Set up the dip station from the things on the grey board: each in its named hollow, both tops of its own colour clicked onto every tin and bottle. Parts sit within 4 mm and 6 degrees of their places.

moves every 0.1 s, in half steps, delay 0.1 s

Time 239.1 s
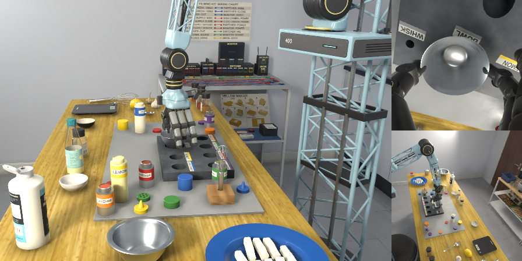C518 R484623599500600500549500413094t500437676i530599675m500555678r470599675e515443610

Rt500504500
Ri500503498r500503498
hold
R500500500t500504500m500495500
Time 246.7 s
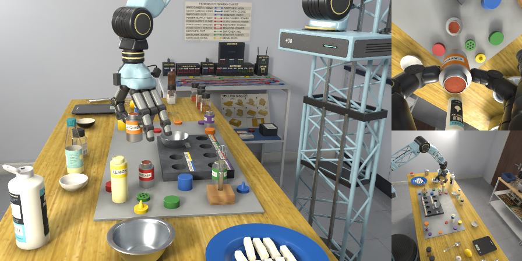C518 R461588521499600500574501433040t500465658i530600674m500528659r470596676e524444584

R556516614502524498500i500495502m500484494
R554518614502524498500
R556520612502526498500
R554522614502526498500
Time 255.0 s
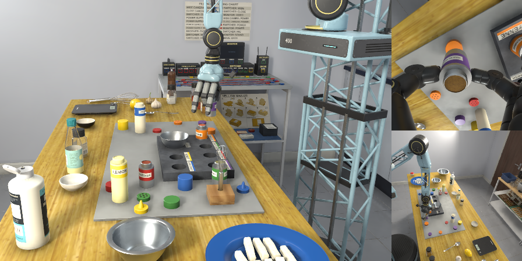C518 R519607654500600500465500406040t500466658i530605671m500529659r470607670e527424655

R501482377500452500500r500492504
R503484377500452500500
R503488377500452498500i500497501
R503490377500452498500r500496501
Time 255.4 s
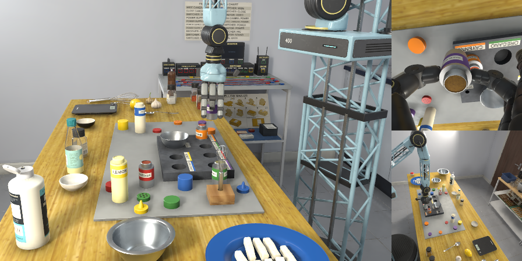C518 R520604627500600500501500400040t500466658i530600674m500529659r470598675e529420629

R501492375498450500500i500497501
R502494369498448500500i500496501
R502498365498446500500
R501502363500446500500e527510404
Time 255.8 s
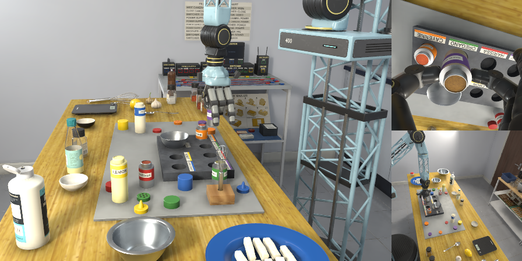C518 R520602599500600500539500408040t500466658i530595676m500529659r470594676e533419608

R501508363500448500500
R503516363498448500500
R503530373498448500500
R500546387498454500500
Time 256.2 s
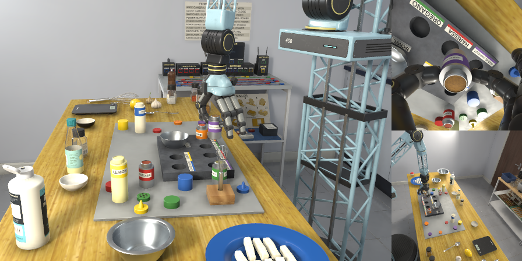C518 R520605570500600500572500430040t500466658i530594676m500529659r470594676e538422589

R501556409498464500500
R502560447498480502500
R502548480498492502500
R500524498
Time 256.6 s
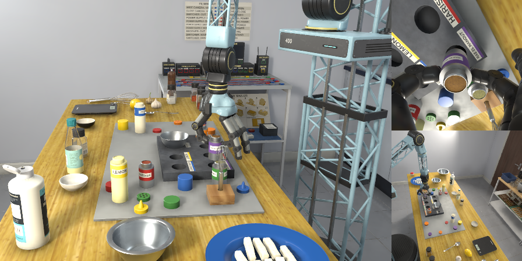C518 R520617553500600500586500448040t500466658i530594676m500529659r470594676e536434574

hold
hold
hold
hold
hold
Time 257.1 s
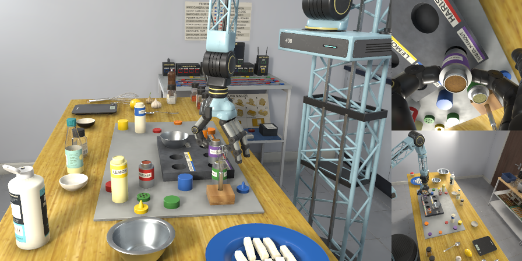C518 R520619553500600500586500449040t500466658i530594676m500529659r470594676e535437572

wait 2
R500506502
R500512500
R500516500
R500516500
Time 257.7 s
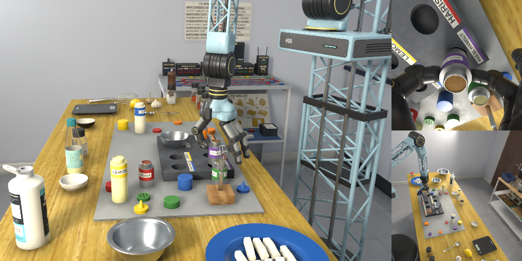C518 R520620554500600500586500448040t500466658i530594676m500529659r470594676e535438572

R500520500
R500524500
R500522500
R500514500
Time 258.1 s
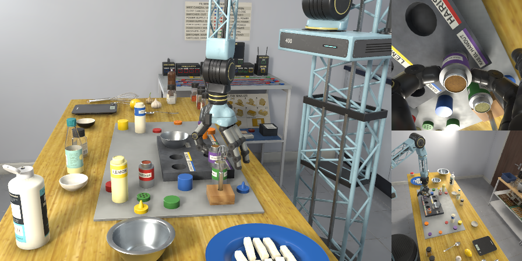C518 R520625553500600500586500448040t500466658i530594676m500529659r470594676e534442569

hold
hold
R500500500
hold
hold
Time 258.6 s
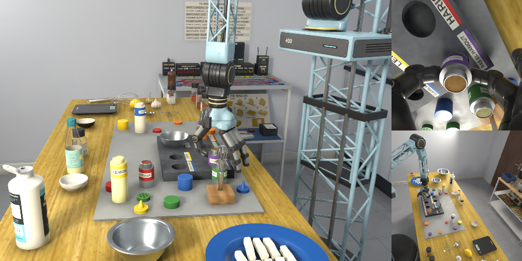C518 R520627553500600500586500448040t500466658i530594676m500529659r470594676e533444568

hold
Rt500505498m500491497
R500498500t500501500m500499500
Rt500499500m500501500
hold
Rt500499500
R500494500t500499500i500502499m500501500r500502499
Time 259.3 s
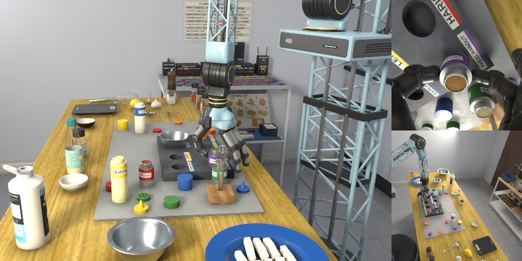C518 R520626553500600500586500448043t500464658i530594676m500531660r470594676e533444568

R502472498502500500500t500495504i500504498m500505502r500504498
R503450492t500490509i500517491m500510508r500514493
R504440469t500490513i500520489m500510512r500522488
R507442443t500491514i500517490m500507512r500520488
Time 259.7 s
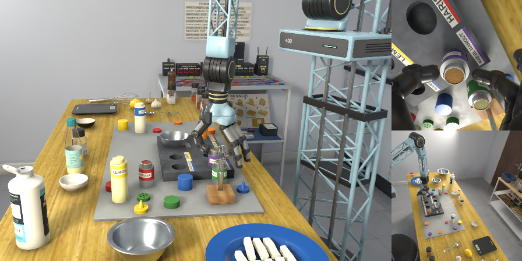C518 R520623553500600500586500448048t500462660i530597675m500533661r470597675e535439570

R510458416t500496509i500515489m500506510r500515490
R511478408i500511492m500503505r500509492
R510506430t500498502r500506494
R505526461t500502499i500504497r500504496
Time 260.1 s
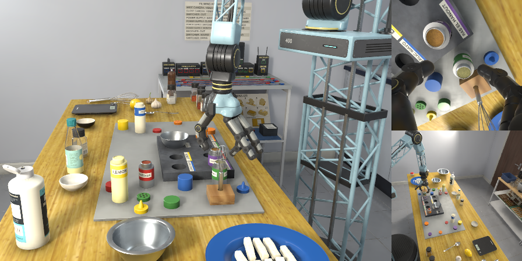C518 R522612537500600500586501448072t500451675i530621660m500545676r470620661e541433568

R502524486t500502499
hold
hold
hold
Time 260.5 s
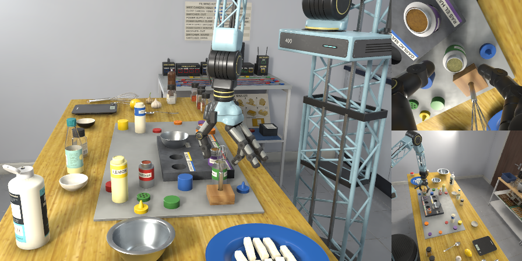C518 R523616531500600501586501448071t500452675i530625657m500546676r470624657e542437564

R498522500500498498500t500502497m500498497
R496546500t500505493m500495493
R496554502t500505493m500495493
R500544500t500505492m500496492
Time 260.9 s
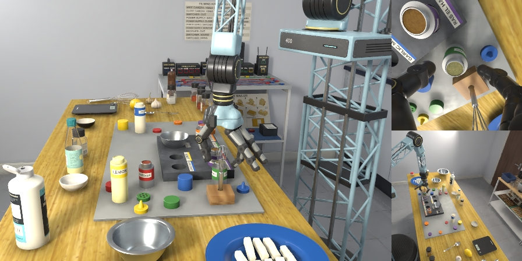C518 R523620532501600501586500449065t500454673i530625657m500543674r470625657e539442563

R502532500t500504493m500496493
R500520500m500496492
R500510502t500501496m500496494
R500502500t500501497m500496496
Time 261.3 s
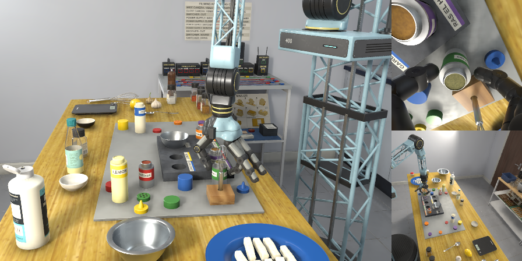C518 R522628532501600501586500449053t500461664i530625657m500536664r470625657e537448559

Rt500501496m500495498
Rt500502497
Rt500503498m500495500
Rt500504499m500495500
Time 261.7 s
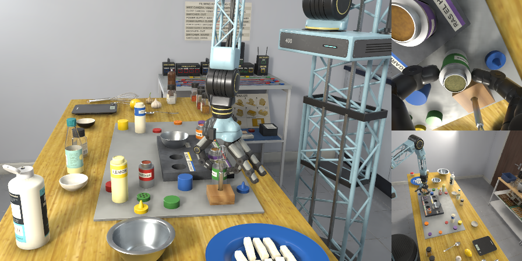C518 R522628532501600501586500449046t500463658i530625657m500531660r470625657e538448559

Rt500500502m500499500
Rt500503500i500498501m500494497r500497503
R500496500t500508499i500495505m500487494r500495505
R500476500t500511497i500492506m500483493r500493506
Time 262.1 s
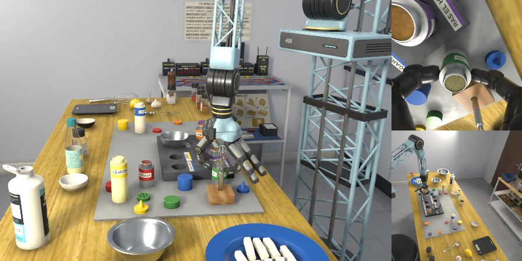C518 R522628532501600500586500449043t500463659i530624658m500530660r470624657e538448559

R500448502i500492506m500485494r500492506
R498418514498502500500t500511495i500492506m500484494r500492506e521428538
R496400531500504500500i500492505r500492506e523414556
R490406554500508500500i500492505r500492505e514418569
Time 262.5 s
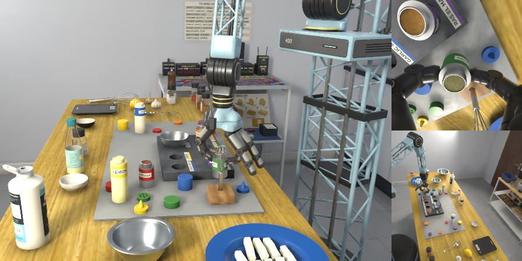C518 R522618533500600500586500449040t500465659i530615665m500528659r470615664e540439564

R487428578500510500500i500492505r500492505
R484458603500514498500i500492505r500492505
R482482619502516498500i500492505r500492505
R481502625502516500500i500492504r500492505
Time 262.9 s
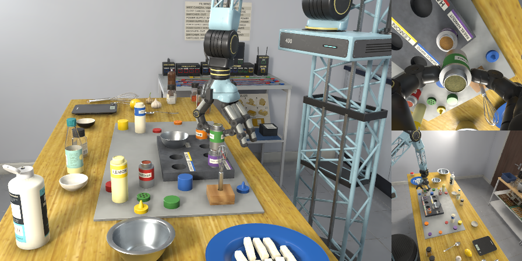C518 R520602548500600499582500442040t500465658i530606671m500528659r470606670e542424579

R483516625502518500500i500492504r500493503
R483526623500518500500
R483532621500516500500
R482542615502516500500i500498501r500497501
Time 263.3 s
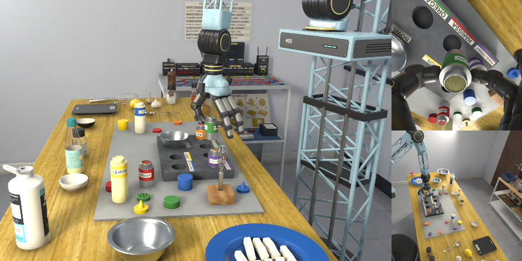C518 R516605575500600500574500432040t500465658i530597675m500528659r470597675e535423592

R486548600502514500500
R490550568500510500500
R494546537
R498528514
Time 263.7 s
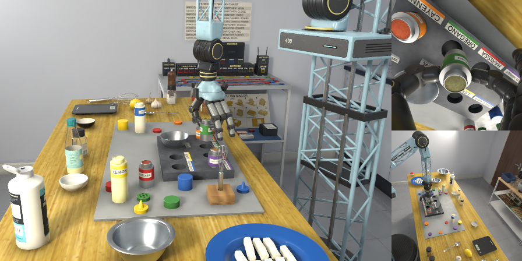C518 R514615596500600500567499425040t500465658i530595676m500528659r470595676e525431602

hold
hold
hold
R502506502
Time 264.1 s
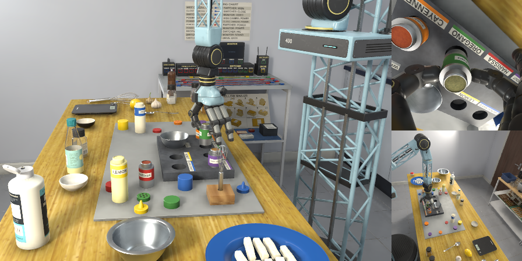C518 R513619598500600500566500425040t500465658i530595676m500528659r470594676e523434601

R502512502
R502514500
R500516500
R502520502
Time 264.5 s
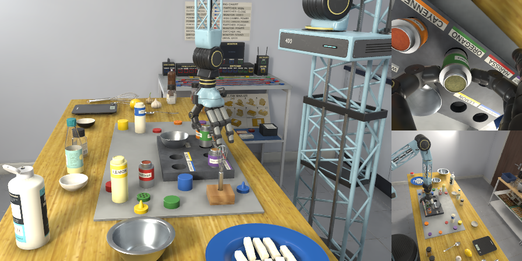C518 R514621598500600500566500425040t500465658i530595676m500528659r470594676e522436600

R500522500
R500520500
R500514500
R500508500
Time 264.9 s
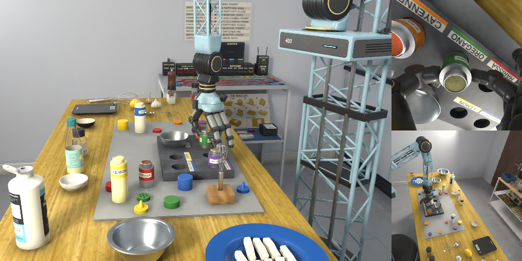C518 R514625598500600500566500425040t500465658i530595676m500528659r470594676e520441598

hold
hold
hold
hold
R500498500t500508497m500487496
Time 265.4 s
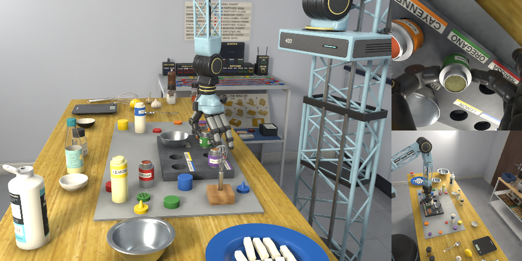C518 R514626598500600500566500425040t500465658i530595676m500529659r470594676e519442597

Rt500503499m500495499
R500498500t500499500m500499500
R500498500m500500499
Rt500499500m500500499
R500494500m500500499
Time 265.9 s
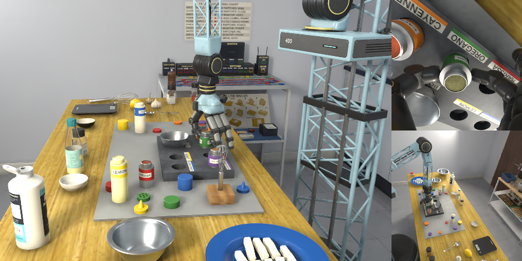C518 R514626598500600500566500425043t500464658i530595676m500530660r470594676e519442597

R498476496500502500500t500497501m500502500
R492454487500504500500t500493506i500510495m500508505r500510495
R475444463500510500500t500488511i500517491m500513511r500517491
R456444437500516500500t500491514i500519488m500508512r500522488
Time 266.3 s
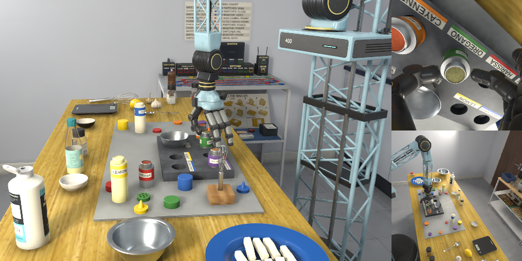C518 R513621597500600500565500424048t500461660i530596675m500533661r470596675e522437599

R439458411502520500500t500495511i500516489m500508512r500519487
R431472396502522498500i500514490r500513490e512498468
R428482388500524498500t500499503r500505496
R426488388500526500500t500501500i500506495r500505496
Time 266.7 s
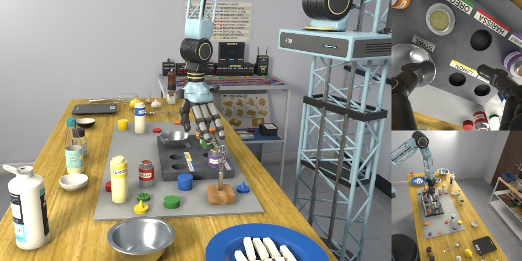C518 R503612582500600501556501417069t500452673i530616664m500544675r470618663e526431597

R426490390500526502500t500502499r500505496
R426492390498524500500r500504496
R426494390498524500500t500501499i500501499
R426500392500524502500i500501499r500503497
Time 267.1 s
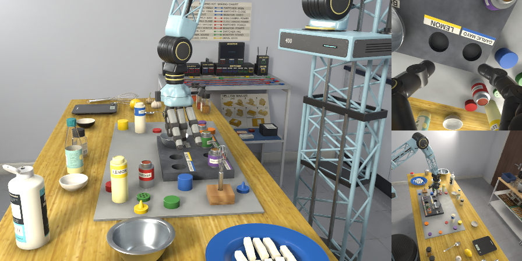C518 R485609555501600500537500407070t500452675i530624658m500546677r470622659e526437587

R431508396500524502500r500505496
R438516407498522502500
R454528437498514502500r500503497
R474536467498508502500
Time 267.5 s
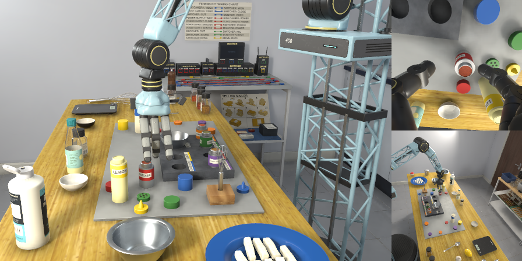C518 R471610535501600501521501402070t500452674i530624657m500546677r470623658e525450575

R490526487
hold
hold
hold
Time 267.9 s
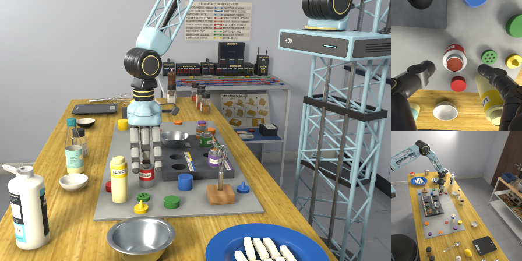C518 R466616528500600500516500401070t500452674i530625657m500546677r470625657e524457572

R500524502t500502497m500498497
R500546504t500505493m500495493
R500554504t500505493m500495493
R498544500t500504492m500496492
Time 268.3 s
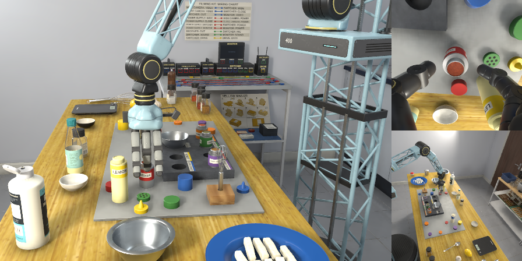C518 R466619528500600500516500401067t500454673i530625657m500544675r470625657e522460571

R500532500t500504493m500496492
R500520500m500496493
R500512502m500496494
Rt500501497m500496496
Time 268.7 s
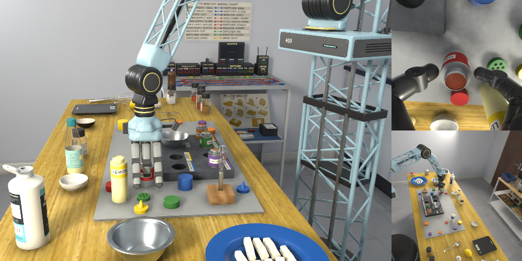C518 R466628529500600500516500401053t500461663i530625657m500537664r470625657e521466570

Rt500501497m500496498
Rt500502497m500496499
Rt500503498m500495499
Rt500504500m500495500
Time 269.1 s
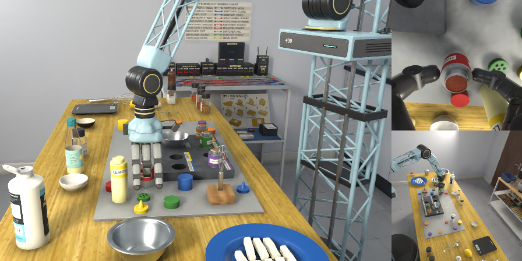C518 R466628529500600500516500401046t500463658i530625657m500532660r470625657e521466570

Rt500504500m500499500
Rt500501501i500499501m500496499r500499501
R502494500t500505499i500495505m500489495r500494505
R504474503500502500500t500509498i500493506m500482492r500493506
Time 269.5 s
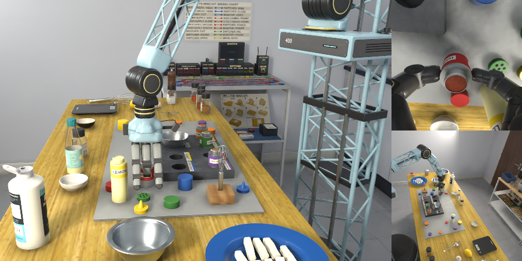C518 R466628529500600500516500401043t500465658i530624657m500531661r470625657e521466570

R511452511500506500500t500510497i500493506m500483492r500492506
R532440532500518500500t500511495i500492506m500483493r500492506e527430507
R557440555500530500500i500492506r500492506
R577452573502542498500i500492506r500492505
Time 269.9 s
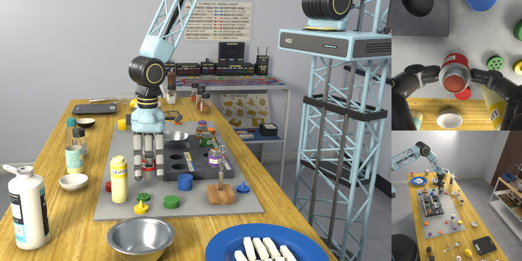C518 R469620532500600500510500400040t500465659i530617663m500528659r470616664e524457571

R589466584502548498500i500492505r500492505
R593480589502550498500i500492505r500492505
R596486591502552498500i500493504r500492505
R596492593502552498500i500492504r500492505
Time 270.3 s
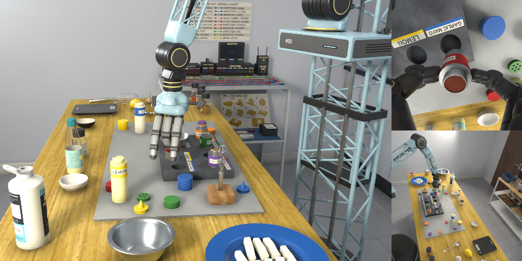C518 R485613547499600500480499402039t500466658i530608670m500528659r470608669e532439575

R594498591502550498500r500492504
R587508586502548498500i500494503
R578520575502542498500i500494503
R554532550500528500500r500497501
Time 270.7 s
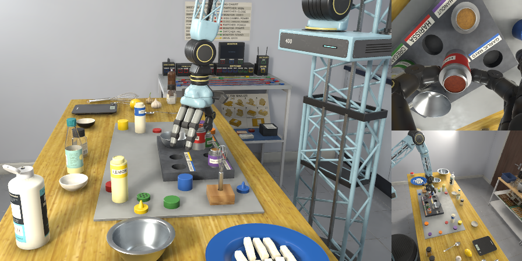C518 R508612568500600500441500419039t500466658i530599674m500528659r470597675e535431580

R530538529500516500500
R511526511502506498500
hold
hold
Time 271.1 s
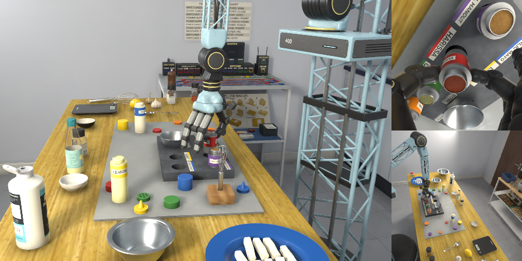C518 R516619576500600500429500429039t500466658i530595676m500528659r470595676e530435582

hold
R500506502
R502512502
R504516500
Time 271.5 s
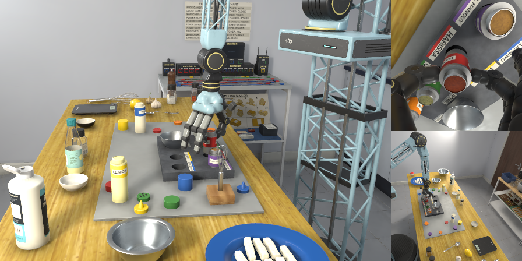C518 R516619576500600500430500429039t500466658i530595676m500528659r470594676e530436582

R502518500
R500520500
R500522500
R500520502
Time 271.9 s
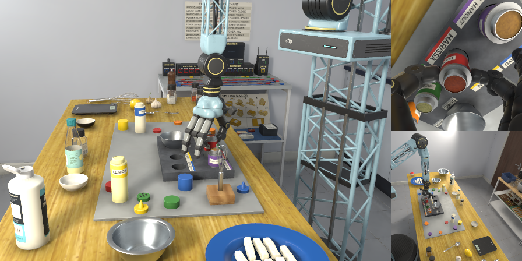C518 R516623576500600500430500429039t500466658i530595676m500528659r470594676e528439581

R500516502
hold
hold
hold
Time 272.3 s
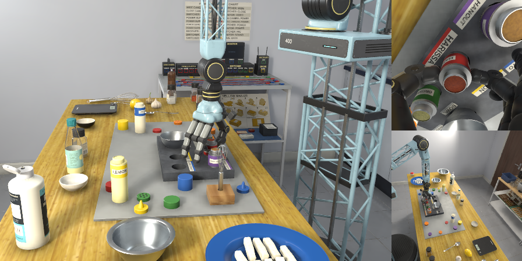C518 R516627576500600500430501429039t500466658i530595676m500528659r470594676e526443581

R500500500
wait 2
Rt500505498m500491498
R500498500t500500499m500499500
Rt500499500m500500499
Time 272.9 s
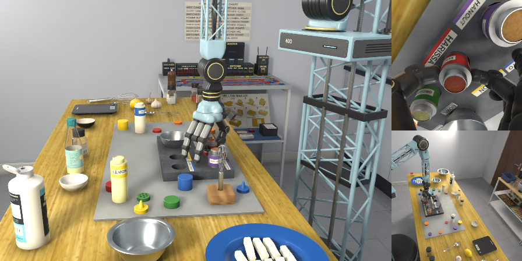C518 R516627576500600500430500429039t500466658i530595676m500528659r470594676e526443581

Rm500500499
Rt500499500m500500499
R500494500t500499500m500501500
R500472498t500495504i500502499m500505501r500502499
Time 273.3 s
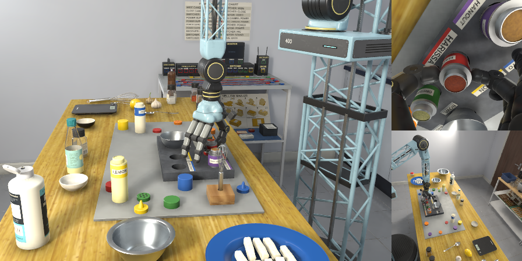C518 R516627576500600500430500429043t500464658i530595676m500530660r470594676e526443581

R495446493t500491509i500515492m500510508r500515492
R477420475500496500500t500489513i500522487m500513513r500520489
R456410455500492500500t500490514i500523485m500511515r500520488
R437420431500490500500t500496509i500515489r500517488
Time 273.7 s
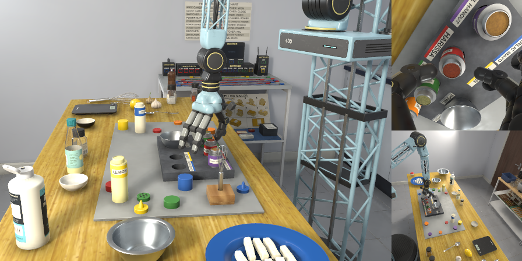C518 R515619575500600500430500429056t500458664i530602673m500537665r470602673e533433581

R421436417500488500500i500510492r500511491e544478462
R412454406500484500500r500507494e529502456
R409466400502484500500r500504497e511520458
R410476402502486500500e497534462
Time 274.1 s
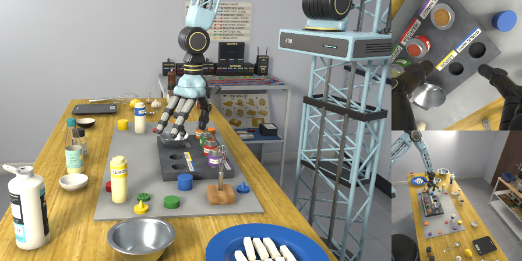C518 R498601557500600499438499422073t500450676i530623659m500546677r470622659e542427575

R407482400500486500500i500501499e490542465
R407488400498484500500e482554466
R407490399498484502500e478560468
R407494400498484502500e474568469
